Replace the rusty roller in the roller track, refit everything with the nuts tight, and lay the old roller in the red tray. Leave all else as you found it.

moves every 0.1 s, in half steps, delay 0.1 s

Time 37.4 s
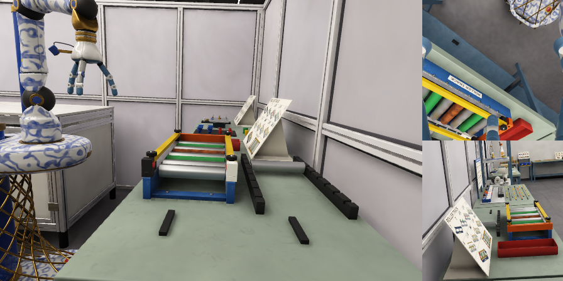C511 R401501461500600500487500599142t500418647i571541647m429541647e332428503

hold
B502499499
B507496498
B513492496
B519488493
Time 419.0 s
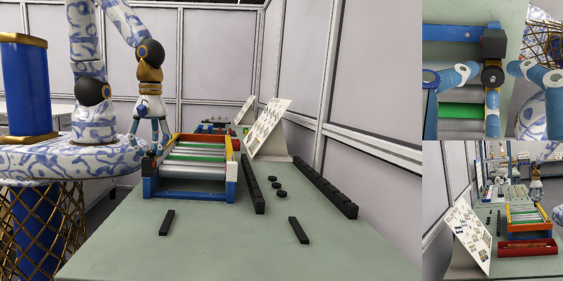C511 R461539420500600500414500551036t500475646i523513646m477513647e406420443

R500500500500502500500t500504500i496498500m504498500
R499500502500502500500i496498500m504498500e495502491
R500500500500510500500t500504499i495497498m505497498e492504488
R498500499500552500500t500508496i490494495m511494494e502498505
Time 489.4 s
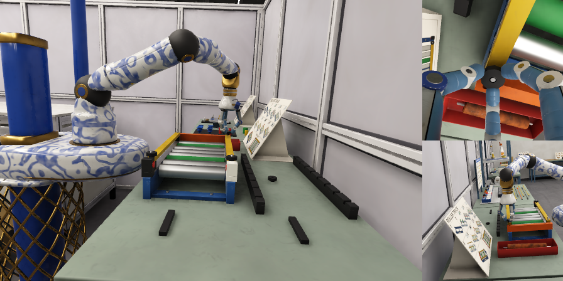C511 R521539523500600500406500534023t500481646i517510646m483510645e478464455

R498498499500616500500t500509496i489493494m510494495
R498498499500618500500t500508496i490494495m508495496e486476514
R500498500502618501500t500507497i491495496
R500498500502616501500i492495496m507496497
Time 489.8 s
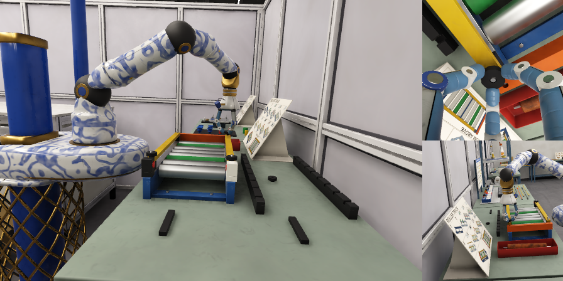C511 R521539522500600499469501595023t500481646i517510646m482510646e475458458

R500498500499616502500t500508497i490495496m508495497e488478519
R499498502501616503500i490494495m508494496
R500498500502616501500i490495495
R500498500500616500500m507495497
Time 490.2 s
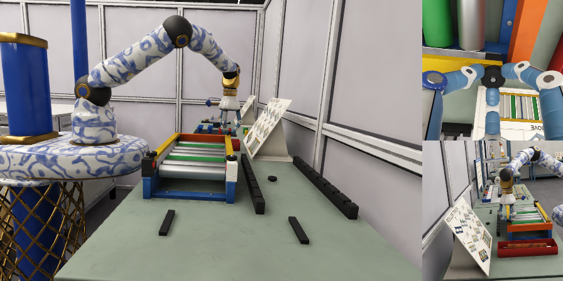C511 R521539522500600500555500584024t500480646i518510646m483510646e472453462

R500498500500618500500t500507497i491496496m506496497e485480522
R500498500500616500500i492496496
R500498500502616501500i493496497m505497497
R500498500502618501500t500506497
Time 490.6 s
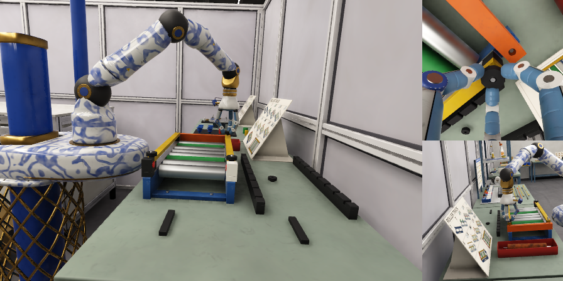C511 R521539522500600500599500511024t500480646i518510646m482510646e468448468

R502498501500616500500e487486523
R502498501499616502500t500507497i492495496m506495497
R500498500500614500500t500510496i489494495m509494496
R500498500500616500500t500512495i487493493m512493494
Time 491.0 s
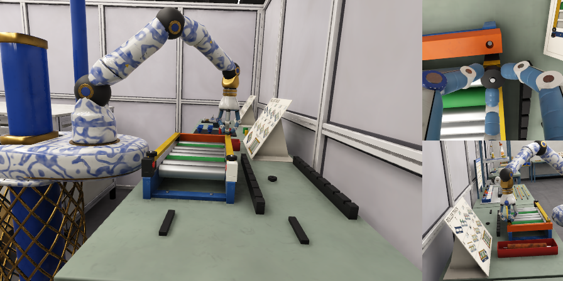C511 R521539522500600500571500429024t500480646i517510646m482510645e465444473

R500498500500616500500
R501498498500618500500e487492523
R501498498500618500500t500510496i489492494m511494495
R501498498500610500500
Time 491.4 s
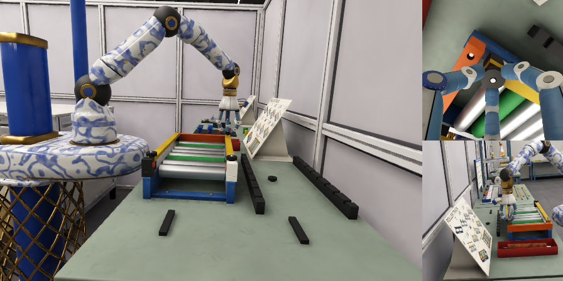C511 R521539522500600500490500401023t500481646i517510646m482509645e461442479

R501498498500566500500i490493495m510494496
R501498498500522500500t500509496m509495496
Ri491494495
Rt500508496i492494496m508495496
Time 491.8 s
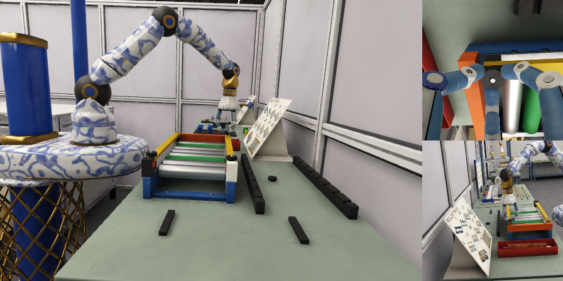C511 R521539522500600500440500420024t500481646i517510646m482510646e460441482

Rt500506497i494496497m506497497
Rt500502499i498499499m502499499
R501498498500496500500t500499500i501500500m499500500
Rt500499500i501501500m499501500
R500498500500488500500t500498500i502501500m499501500
R500500500500448500500t500498500i502501500m499501500
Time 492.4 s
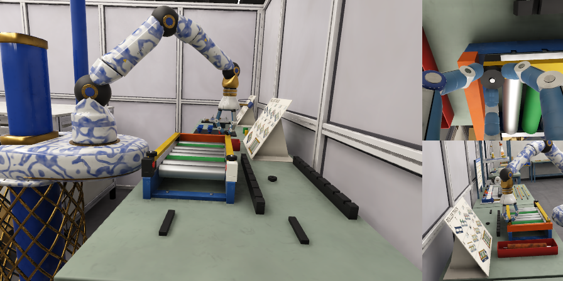C511 R521539522500600500441500419027t500479646i518510646m480510646e460441482

R500500500500404500500t500495500i505503500m496503500e514508476
R500500500500386500500t500495500m496503500
R500500500500384500500t500496500
R498500499501382498500e516510472
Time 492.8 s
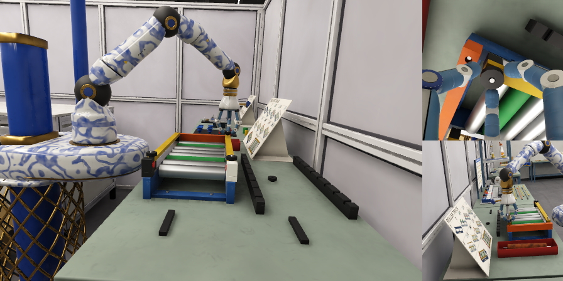C511 R521539522500600500498500400035t500474646i522513646m477512646e462442478

R498500499501382498500t500499500i501501500
R501500498500384500500i501501501
R500500500500382500500e518516473
R500500500500384500500
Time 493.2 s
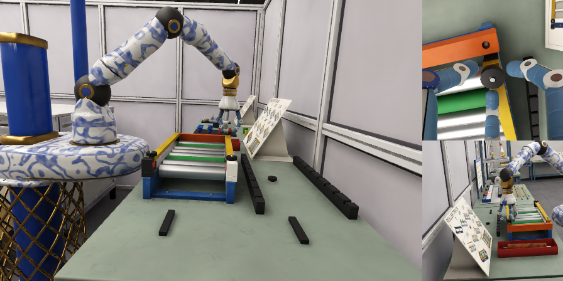C511 R521539522500600500577500436039t500472646i523514646m475514646e465445473

R500500500501384498500
R500500500501384498500e518520473
R500500500500384500500
R500500500498384499500
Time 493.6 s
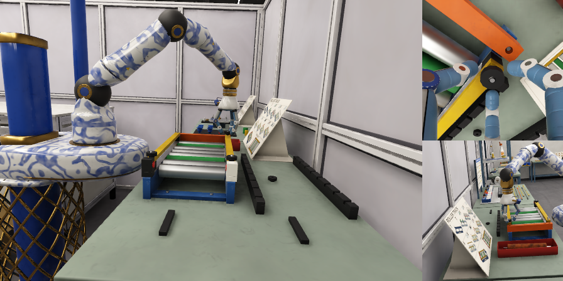C511 R521539522500600500598500520040t500472646i524514647m475514646e468448467

R499500502499384497500e516522476
R498500499500384500500
R501500498500386500500
R500500500500384500500
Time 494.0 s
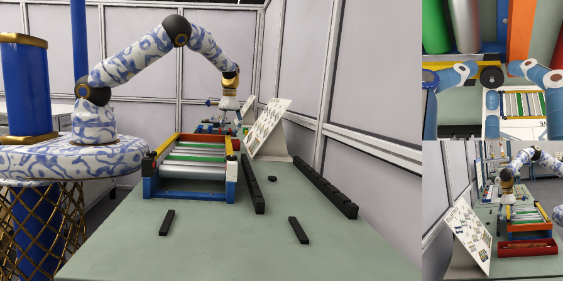C511 R521539522500600500546500589040t500472646i524514647m475514646e472453462

R500500500498382499500e516528481
R500500500499384497500
R500500500501384498500
R498500499500384500500e515528484
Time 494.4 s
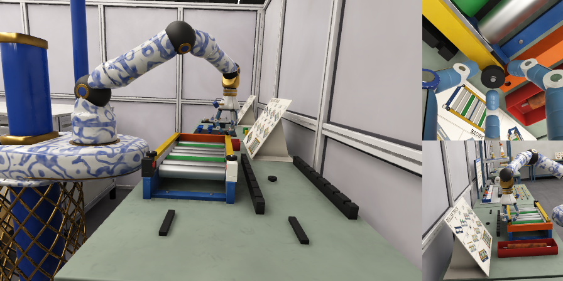C511 R521539522500600500460500592040t500472646i524514647m475514646e475459458

R500500500498382499500
R500502500499384497500e512528487
R497500501501384498500
R500500500500384500500
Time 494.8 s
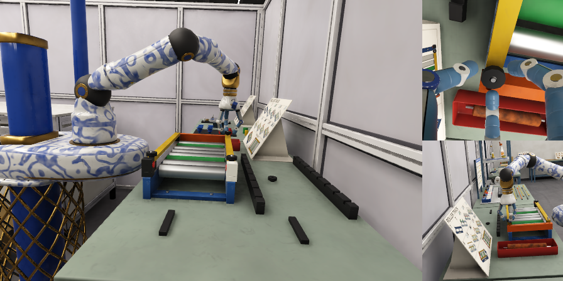C511 R521539522500600500403500526040t500472646i524514647m475514646e478465454

R500500500498392499500e510526491
R500500500501432498500
R501500498501476498500
R500500500500496500500
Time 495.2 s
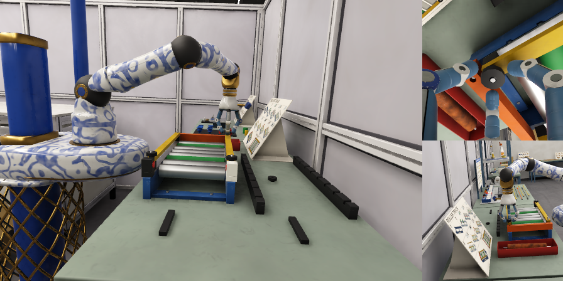C511 R521539523500600500411500455040t500472646i524514647m475514646e480469452

hold
hold
R499498497500502500500t500502500i497498500m502500500
Rt500505500i496497500m504498500
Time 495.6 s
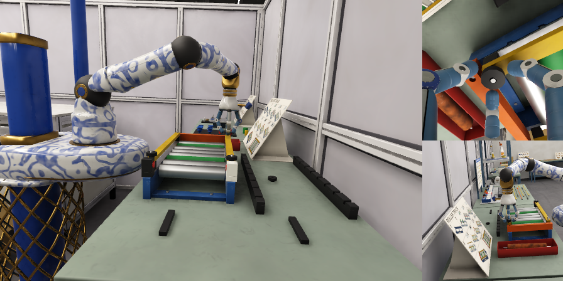C511 R521540523500600500411500453040t500472646i524514647m475514646e480470453

R500498500500502500500i495497500
Rt500505500i495497500m503498501
R500500500500502500500i497498500m503498500
R500500500500512500500t500501500i498499499m501499500
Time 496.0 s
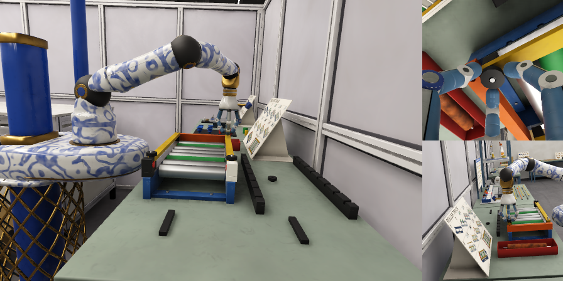C511 R521539523500600500411500455031t500477646i520511647m479512646e480469452

R500498500500552500500t500506498i492495496m508496497
R499498502500594500500t500510496i487492493m512493494
R500500500499612502500t500508497i489494495m510494495e492478510
R500500500501616503500t500508497i488494495m510493495
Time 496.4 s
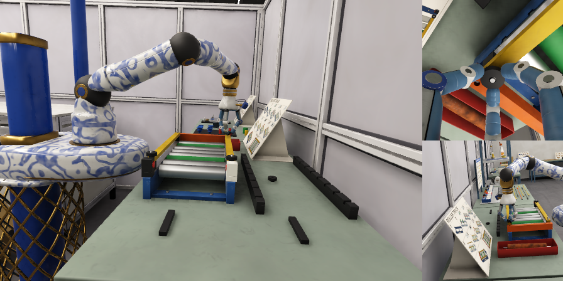C511 R521539522500600500400500492025t500480646i518509646m482511646e479466454

R500498500502618501500t500508496i487494494e489476511
R500498500500616500500t500509496i486493493m511492494
R500498500499616502500t500510495i485493492m512491493
R500498500499618502500i485493493e488476514
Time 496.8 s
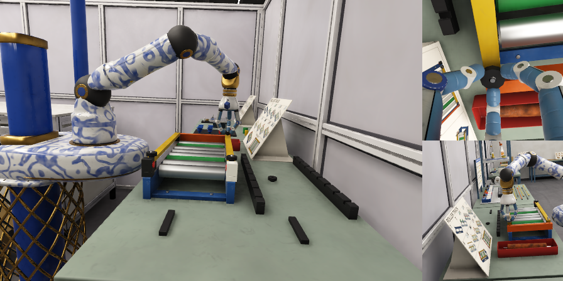C511 R521539522500600500431500572024t500481646i517509646m483511646e476461456

R500498500502618501500
R500498500502616501500t500511495i484492492m513491493
R500498500500616500500i483492491m514490492e485476520
R500498500499616502500
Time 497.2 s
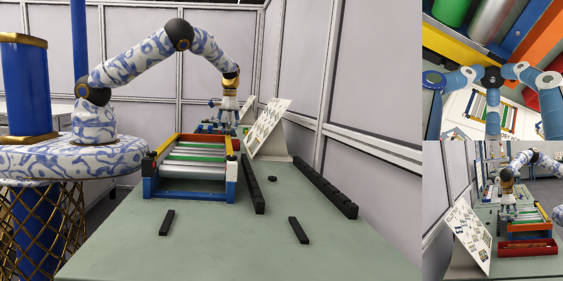C511 R521539522500600500513500599023t500481645i517509646m483511645e473455460

R500498500501616503500
R500498500500616500500e485478520
R500498500500618500500
R501498498500616500500
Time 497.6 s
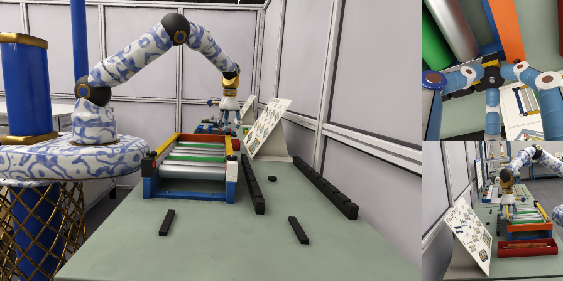C511 R521539523500600500585500552023t500481646i516509646m482510645e470450465

R498498499500618500500
R498498499500616500500e485482522
R498498499502616501500
R498498499502618501500
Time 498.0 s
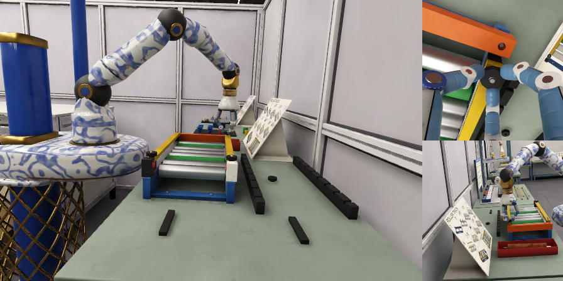C511 R521539522500600500594500467023t500481645i516510646m482510645e467446470

R498498499499616502500
R498498499499616502500i484491492m513491493e486490524
R498498499500618500500
R498498499500618500500
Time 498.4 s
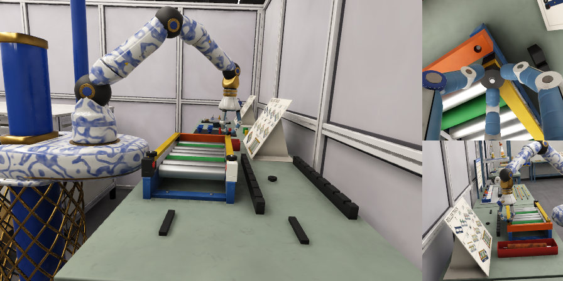C511 R521539522500600500533500406023t500481646i516509646m482511645e463443476

R498498499500618500500
R498498499500608500500e487494521
R498498499499566502500
R500498500499522502500t500511495i485492492m512491494
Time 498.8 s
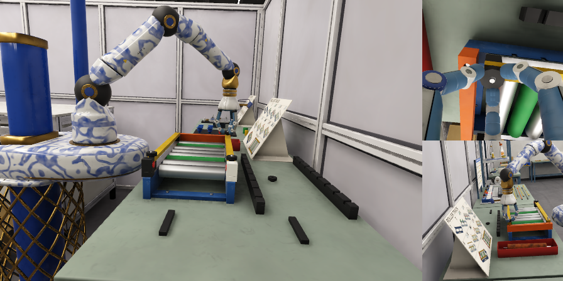C511 R521539522500600500449501414023t500480646i516509646m482510645e460441481

hold
hold
Rt500505498i493496497m506496497
R498498499500498500500t500501500i500499500m501500500
Rt500499500i501500500m499501500
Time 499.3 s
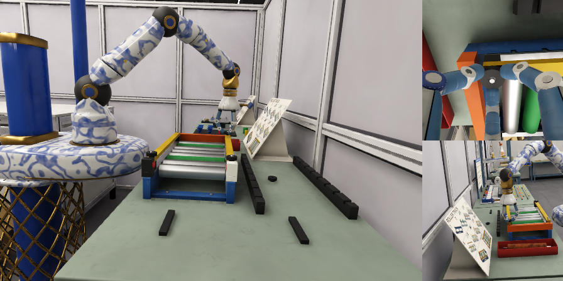C511 R521539522500600500441500420024t500480646i516509646m482510646e460441482

R500498500500490500500t500499500i501501500m499501500
R500498500501448498500t500498499i501501499m498501499
R500500500501404498500t500498500i502501500m498501500
R500500500500386500500t500495500i506503500m496502500
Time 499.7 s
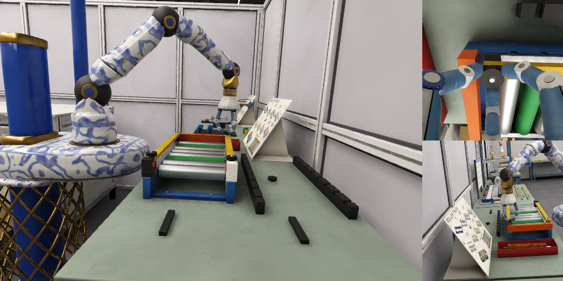C511 R521539522500600500455500410028t500478646i519511646m481511646e460441481

R500500500500382500500i506503500e518510471
R500498500500382500500i504503500m497502501
R500498500501384498500t500498500
R499500502501386498500e516514472
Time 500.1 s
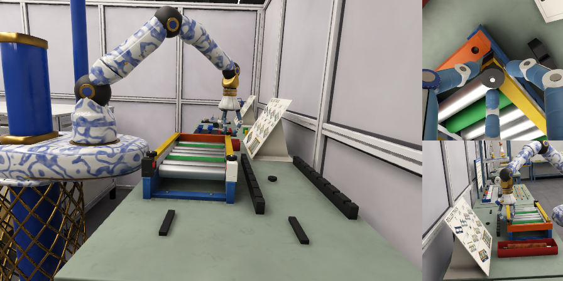C511 R521539522500600500542500409038t500473646i524513646m477513646e464443475

R500500500500384500500
R501500498500382500500
R500500500500384500500
R498500499500384500500e518520473
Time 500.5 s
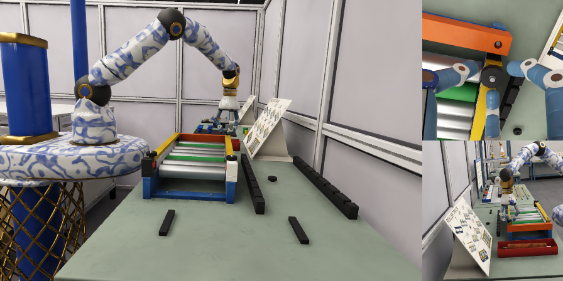C511 R521539522500600500597500475039t500472646i524514646m476514647e467446470

R500500500501384498500
R500500500501384498500
R499500502498384499500e518524477
R500500500498382499500
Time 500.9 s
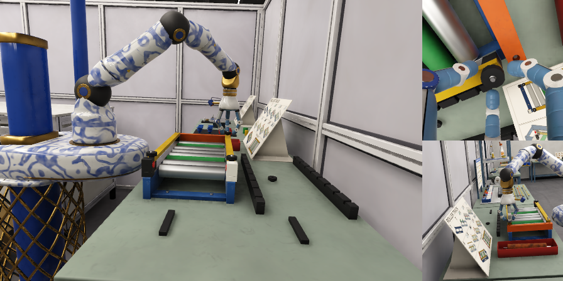C511 R521539522500600501580500559039t500472646i524514646m476514647e470450464

R501500498500384500500
R500500500500384500500e515528480
R500500500499384497500
R500500500499384497500
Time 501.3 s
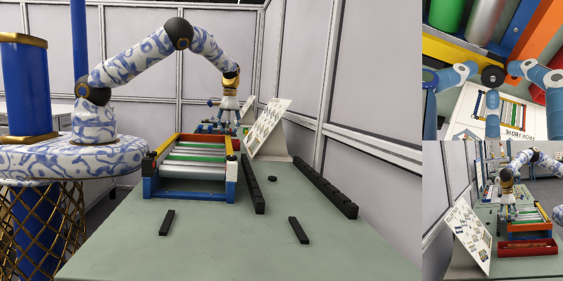C511 R521539522500600500504500600039t500472646i524514646m476514647e474456459

R500500500500384500500e516528483
R500500500500384500500
R500500500501384498500e512526486
R500498500499382497500
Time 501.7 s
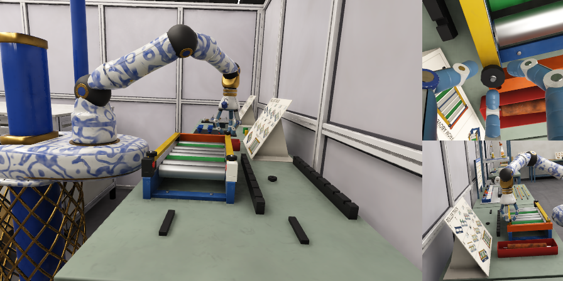C511 R521539522500600500425500566039t500472646i524514646m476514647e477462456

R500500500499384497500e513530488
R500500500501382498500
R500500500500390500500
R500500500498434499500
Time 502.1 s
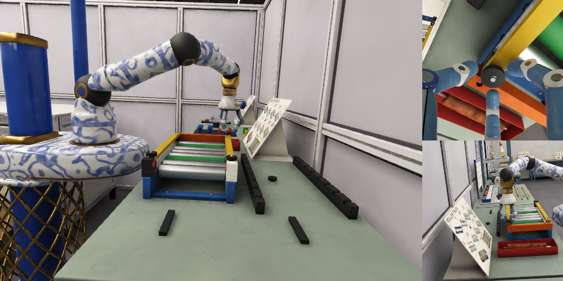C511 R521539523500600500402500482039t500472646i524514646m476514647e479468453

R500500500500478500500
hold
hold
Rt500502500i498499500m502499500
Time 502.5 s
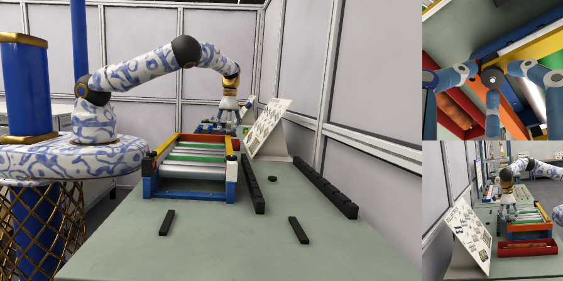C511 R521539522500600500412500453039t500472646i524514646m476514647e480469453

R498502499500502500500t500504500i496498500m504497500
hold
R500500500500502500500t500504500i496498500m504497500
R499498502500504500500t500504500i496498500m503498500
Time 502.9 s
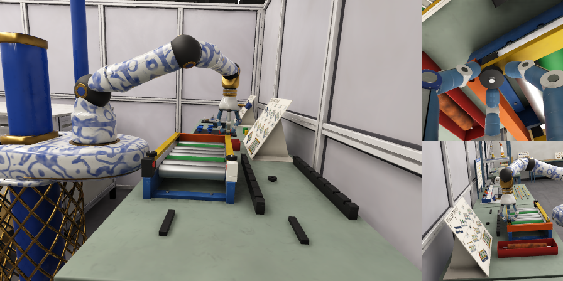C511 R521540522500600500411500454032t500476646i521512646m479512647e480469452

R499498502500512500500t500502500i497498499m504498499
R500500500500550500500t500507498i491494496m510495496e497494501
R500500500500594500500t500511496i486492493m515492493
R500500500500612500500t500508497i488494495m511492494e490478509
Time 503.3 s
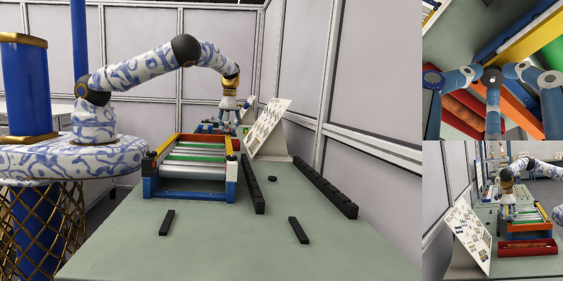C511 R521539523500600500402500481025t500479646i518510646m483511646e480468453

R500498500500616500500t500508496i488494494m512491493
R501498498499616502500t500509496i487494494m512490493
R500498500501616503500e490476513
R500498500502618501500t500511495i485493493m514489492
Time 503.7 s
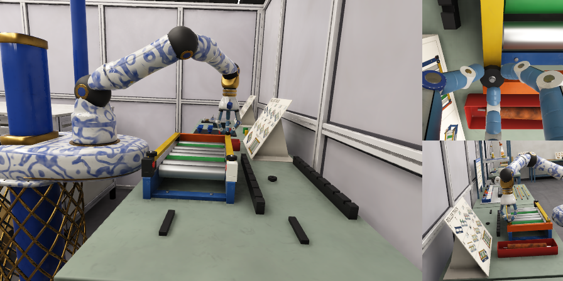C511 R521540523500600500423500564023t500480646i518509645m484511646e477462456

R501498498500618500500
R500498500499618502500t500510495e489478517
R500498500501616503500i486493493m513489492
R500498500502616501500
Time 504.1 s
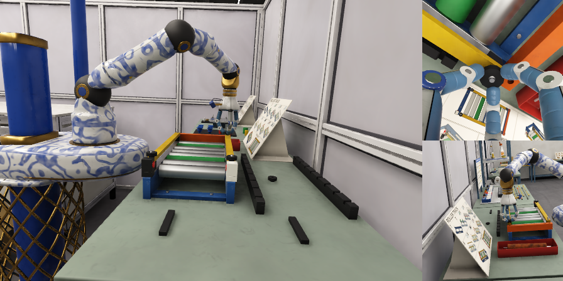C511 R521540523500600500502500600023t500480645i517510645m484510646e475457459

R500498500500616500500e485476520
R500498500499616502500t500512495i485492492m516489491
R500498500501618503500t500513494i484491491m516489490
R498498499500616500500
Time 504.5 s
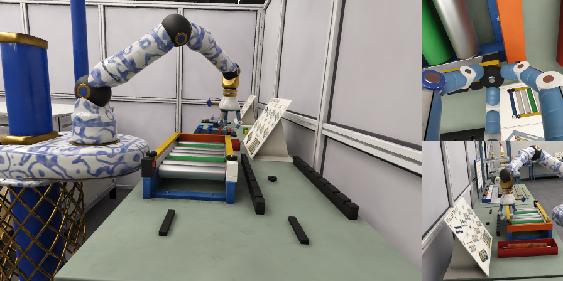C511 R521539523500600500579500561023t500480645i517509645m484510646e471452464

R498498499500616500500m516488490e485480520
R498498499500618500500
R498498499502616501500
R499498502502616501500
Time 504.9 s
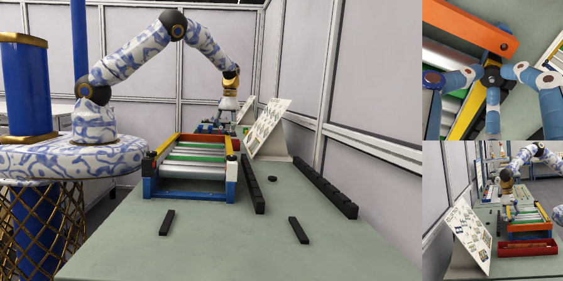C511 R521539522500600500597500476023t500480645i517509645m484510646e468447469

R499498502499616502500e486488524
R499498502499616502500
R499498502500616500500
R499498504500616500500
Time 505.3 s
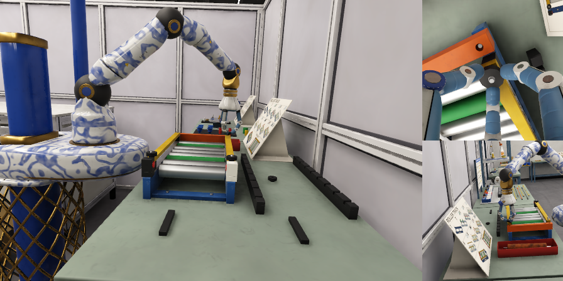C511 R521539522499600500542500409023t500480645i517509645m484510646e465444474

R499498504500614500500e487492523
R499498502500614500500
R501498503500608500500
R501498503500568500500
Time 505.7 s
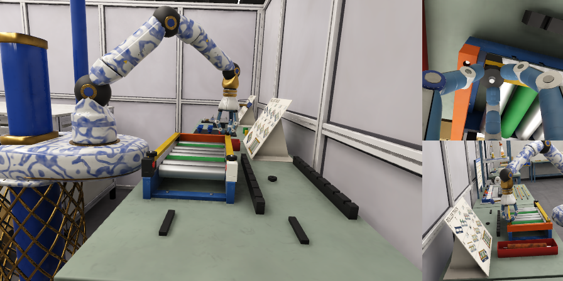C511 R521539522500600500457500410023t500480645i517510645m484510646e461442480

R501498503500522500500
hold
Rt500512495m515487491
Rt500509496i488493494m511490493
Rt500503499i496498498m504496498
R501498503500496500500t500499500i501500500m500501500
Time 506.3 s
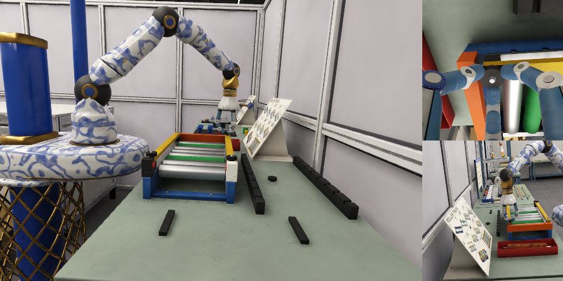C511 R521539522500600500440500420023t500480645i517510645m484510646e460441482

Ri501500500m499500500
R502498501501488498500t500498500i501500500m499500500
R500500500501452498500t500497500i501500500m498500500
R500500500498412499500t500496500i503501499m497501499e513506477
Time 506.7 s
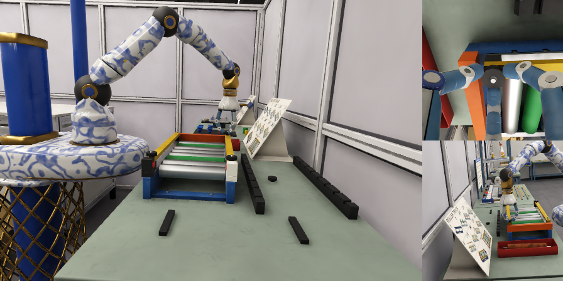C511 R521539523500600500443500418027t500479646i519512646m482512646e460441482

R500500500498394499500i503501499m497502499
R500500500500394500500m497502500
R498500499500394500500
R500500500500394500500t500499501i501501501m498501501
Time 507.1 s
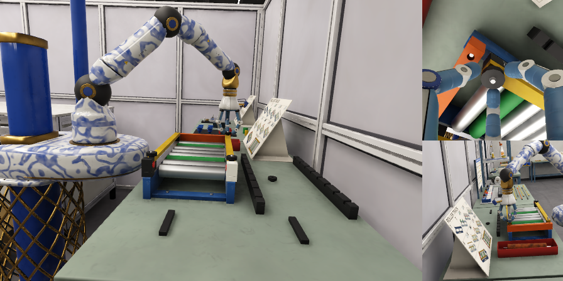C511 R521539523500600500514500401034t500475646i522512645m479513646e463443477

R500500500500394500500t500498500i502501501e516514472
R500498500500394500500t500498500m498500500
R499498497500394500500t500498500
R500500500500394500500t500499501
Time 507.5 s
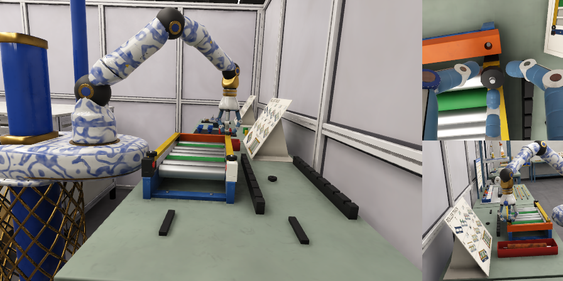C511 R521539523500600500581500442037t500473646i523513646m477514646e466445472

R500500500500394500500e518520473
R500500500500394500500
R501500498500394500500
R500500500500394500500
